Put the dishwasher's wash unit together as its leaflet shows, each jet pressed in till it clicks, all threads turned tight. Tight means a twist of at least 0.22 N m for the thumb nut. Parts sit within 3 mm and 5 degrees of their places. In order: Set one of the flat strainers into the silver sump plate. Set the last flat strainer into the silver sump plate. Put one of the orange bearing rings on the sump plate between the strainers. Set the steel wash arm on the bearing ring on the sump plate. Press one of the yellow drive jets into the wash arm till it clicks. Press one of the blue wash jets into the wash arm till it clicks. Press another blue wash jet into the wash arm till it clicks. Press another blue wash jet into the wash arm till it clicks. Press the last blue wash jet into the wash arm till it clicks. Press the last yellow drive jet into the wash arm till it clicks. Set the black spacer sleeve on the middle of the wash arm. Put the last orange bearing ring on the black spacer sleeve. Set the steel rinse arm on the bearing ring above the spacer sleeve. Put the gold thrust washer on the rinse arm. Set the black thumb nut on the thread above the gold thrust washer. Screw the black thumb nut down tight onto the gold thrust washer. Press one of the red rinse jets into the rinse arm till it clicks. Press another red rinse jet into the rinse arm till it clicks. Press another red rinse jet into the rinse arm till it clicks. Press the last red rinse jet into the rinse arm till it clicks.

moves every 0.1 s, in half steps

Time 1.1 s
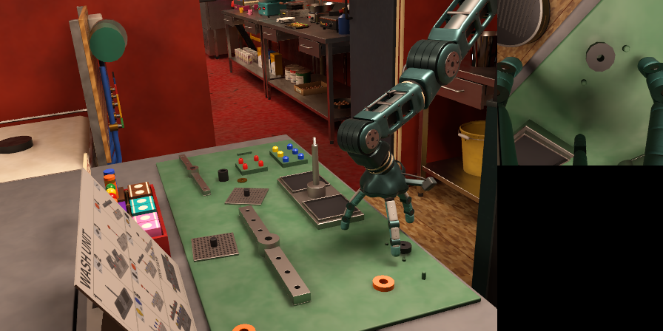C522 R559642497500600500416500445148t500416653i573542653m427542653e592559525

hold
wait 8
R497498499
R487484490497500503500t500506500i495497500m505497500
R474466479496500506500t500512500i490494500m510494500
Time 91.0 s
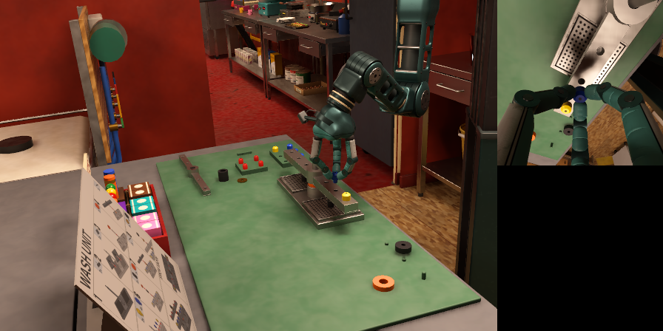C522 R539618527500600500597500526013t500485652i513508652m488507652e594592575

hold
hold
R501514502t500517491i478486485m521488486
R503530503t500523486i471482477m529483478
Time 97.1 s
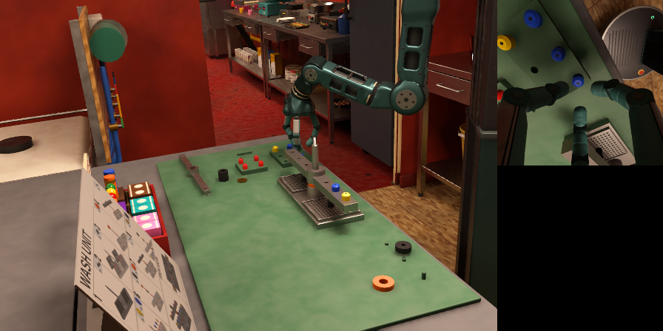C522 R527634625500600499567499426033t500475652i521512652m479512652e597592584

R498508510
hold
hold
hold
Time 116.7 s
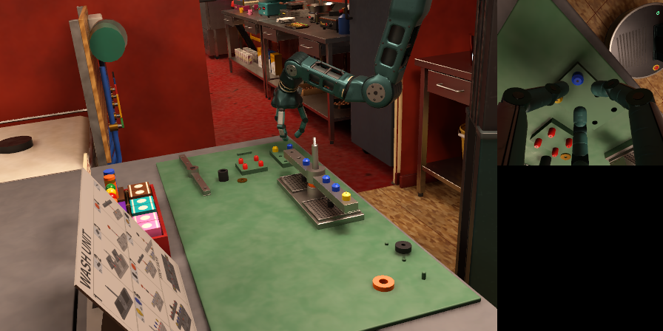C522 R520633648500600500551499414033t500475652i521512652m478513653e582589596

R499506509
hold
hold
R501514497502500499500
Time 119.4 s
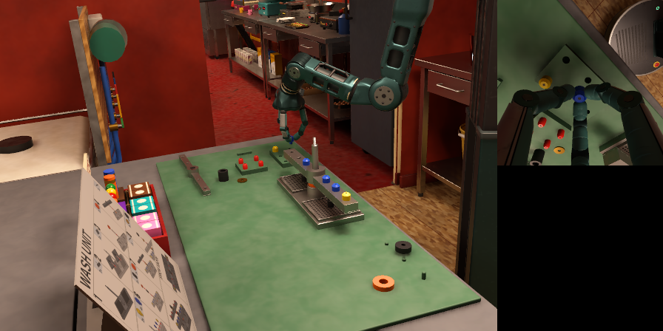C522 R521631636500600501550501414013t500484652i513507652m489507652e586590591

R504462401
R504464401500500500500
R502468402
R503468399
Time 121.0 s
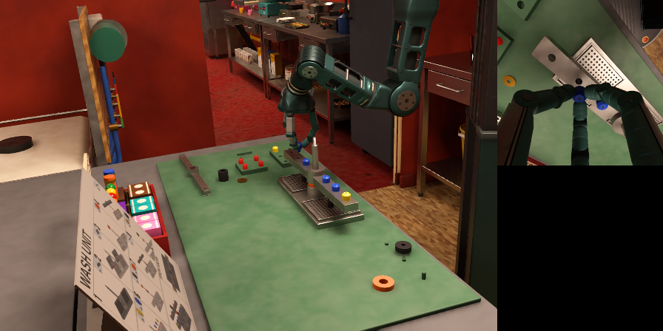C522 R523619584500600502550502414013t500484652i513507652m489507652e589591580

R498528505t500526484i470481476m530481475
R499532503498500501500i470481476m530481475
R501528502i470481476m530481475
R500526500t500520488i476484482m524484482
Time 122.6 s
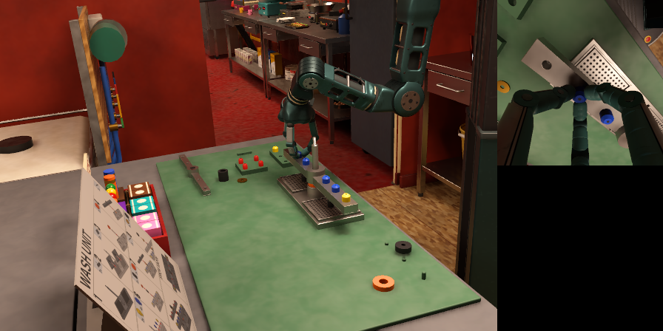C522 R522626585500600502550502414012t500484651i513507651m489506652e592592581

hold
Rt500524486i471483477m530483475
Rt500512494i485491491m516491490
Rt500499500i499500500m501500500
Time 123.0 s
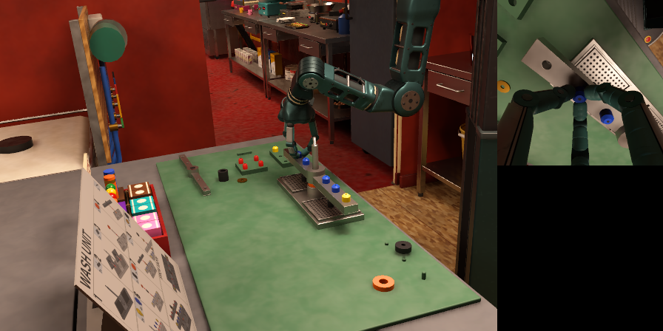C522 R522626584500600502550502414012t500484651i513507651m489507652e592592581

Ri501500500m499500500
Rt500499500i501501500m499501500
Rt500499499i501501499
Rm500500499
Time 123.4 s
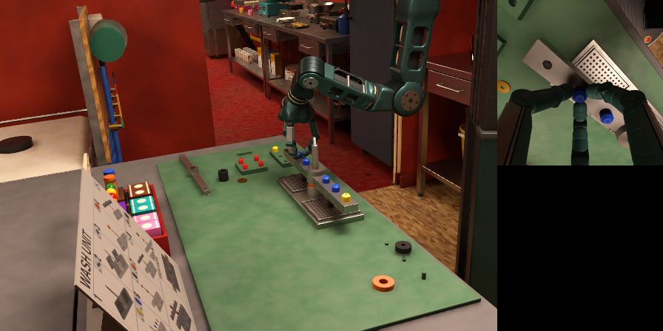C522 R522625585500600502550502414018t500482652i515509652m486508652e592592581

Rm500500499
hold
Rt500501500
hold
Rt500500501i501501501m497502501
Rt500498501i502501501
Rt500498501m496502501
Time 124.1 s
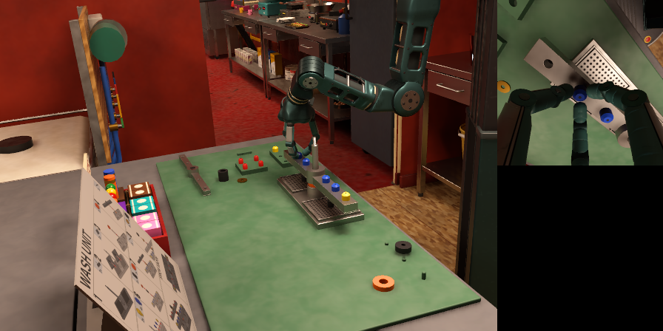C522 R522625585500600502550502414020t500481651i516509652m484509652e592592581

R499488503t500494501i505503501m494504500
R499468507t500494501i505503501
R492462532
R483472568
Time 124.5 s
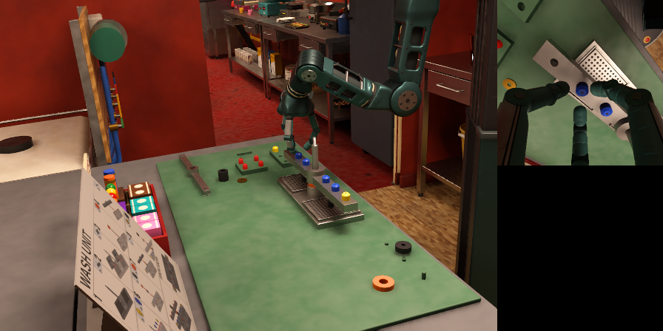C522 R522621587500600502550502414032t500475653i521512653m479512652e590591581

R478492596
R475508610
R476520612498500501500
R476526612
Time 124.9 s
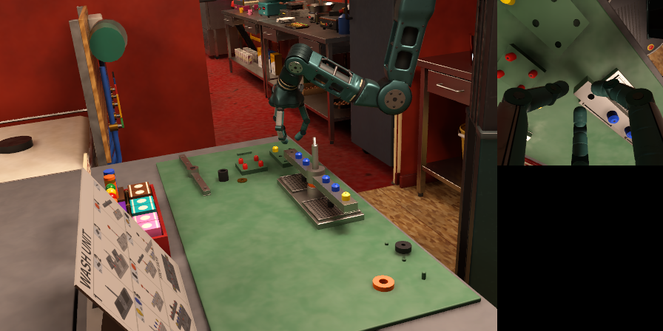C522 R517621608500600500550500414033t500475653i521512653m478513652e585591585

R475528610
R475530610
R474532609500500500500
R475536606
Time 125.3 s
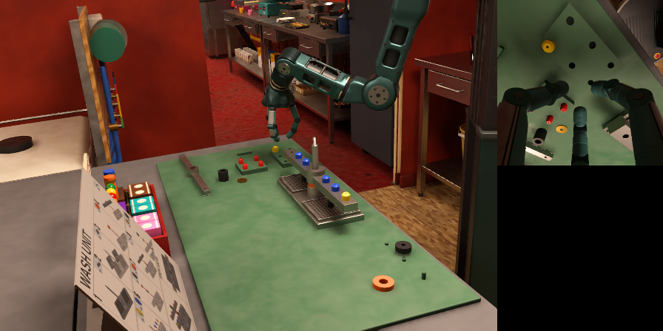C522 R512627631500600499550499414033t500475653i522512653m478513652e579589592

R477538590
R485538567
R490526539
R497512514
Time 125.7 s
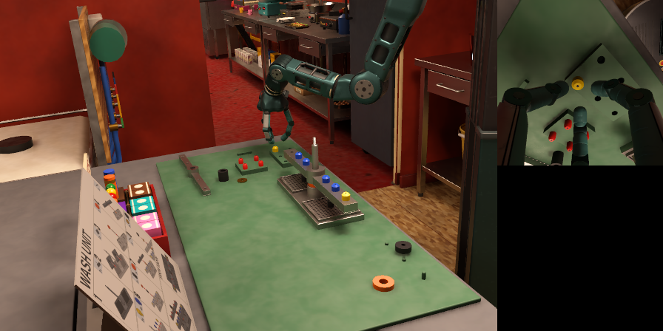C522 R509634646501600499550499414033t500475653i522512653m478513652e574586598

R498502501
hold
hold
R499510498
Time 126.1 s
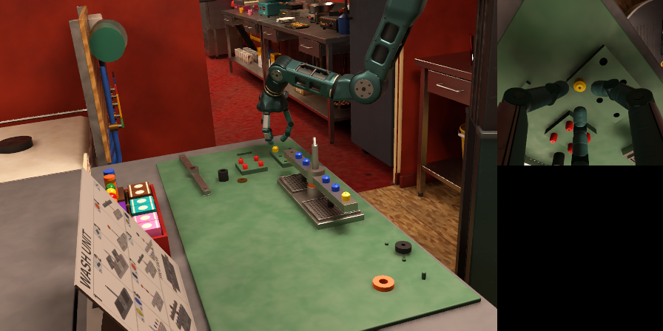C522 R509635646500600500550500414033t500475653i522512653m478513652e574586598

R497522499t500501500i499499500
R498532496t500506500i495497500m504498500
R499534498
R499526498t500506500i495497500m504498500
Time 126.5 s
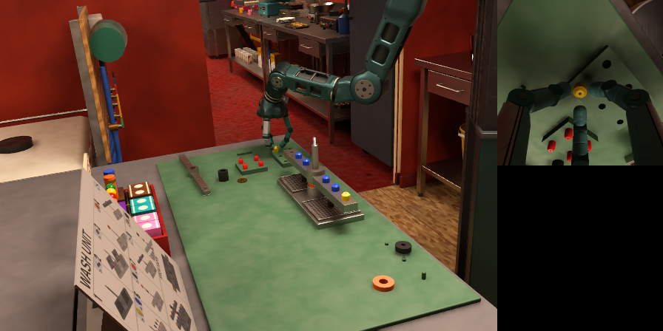C522 R508640646500600500550500414026t500479653i518510653m481511652e574586598

R500512500t500506500i495497500m504498500
Rt500505500i495497500m504498500
R500500500t500506499i495497499m504498500
Rt500500499i499500499m504498500
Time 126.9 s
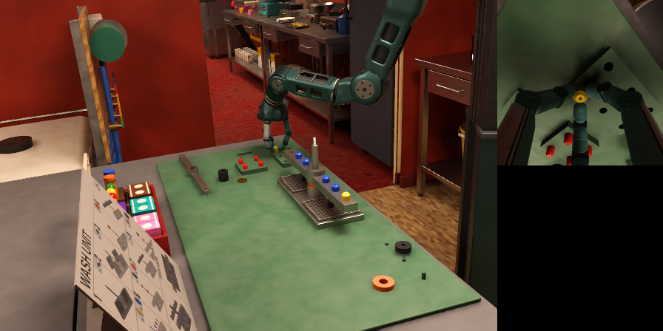C522 R508642646500600500550500414017t500484653i515508653m485509652e574586598

Rm504498500
Rt500503499i496498498m501499499
Rt500510496i488493494m508495495
Rt500515494i483490491m513492492
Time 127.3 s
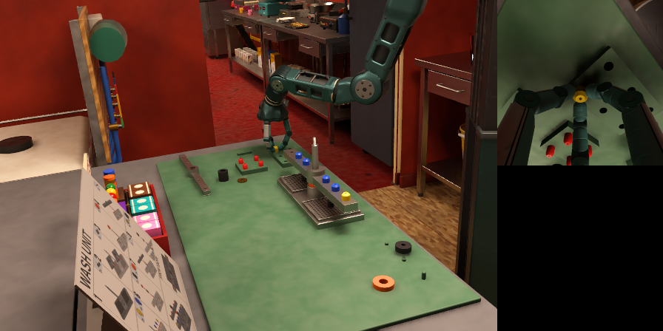C522 R508642646500600500550500414015t500484653i514508653m486508652e574586598

Rt500513494
R500500500
hold
hold
R501478493
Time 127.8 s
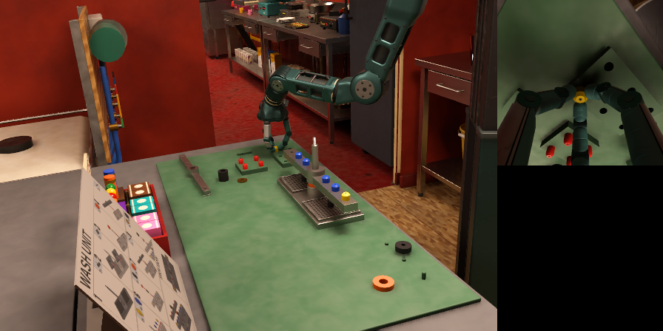C522 R508642646500600500550500414013t500485652i513508652m487508652e574586598

R504454483
R510440452
R517440423498500501500t500513494i484490491m514492492
R522444404t500515492i482489489m516491490
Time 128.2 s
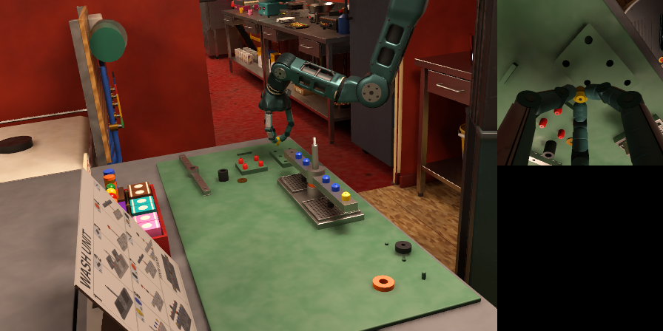C522 R511630635499600500550500414013t500485652i513508652m487508652e577588594

R523448395t500516492i480488488m518489489
R522452393497500499500t500517491i479487487m519489488
R522454393496500500500i479487487
R523458395i480487487
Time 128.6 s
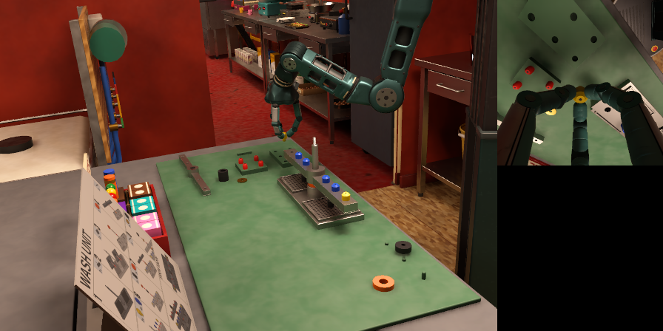C522 R515620613499600499550500414013t500486652i513508652m487507652e583590587

R522466399496500502500
R517486421
R510510448
R504514474t500514493i483489490m516491491
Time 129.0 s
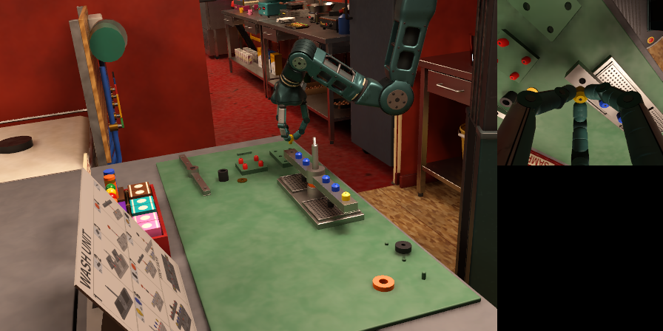C522 R518618598498600498550499414013t500486652i513508652m487507652e587591583

Rt500512495i486491492m513492493
Ri486491492
Rt500512494i485490492
R500504500t500514492i483489489m516490490
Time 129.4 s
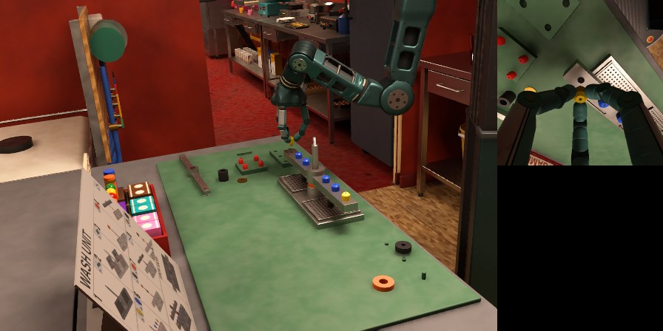C522 R518618598498600497550499414013t500486653i513508653m487508652e587591583

R503518501497500499500t500519489i477485484m522487485
R503532503t500520489i476485483
R503534503i476485483m522487484
R501528502i476485483
